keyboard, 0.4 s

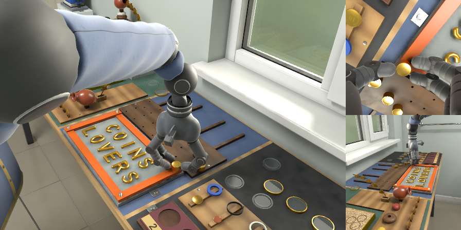R 24 604 670, -1 100 0, -93 -1 38, 25, tips 0 -25 159, 15 23 160, -15 23 160. Base. Camera 623, 1 55 84, 100 -2 0

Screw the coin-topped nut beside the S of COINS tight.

> w2 q42
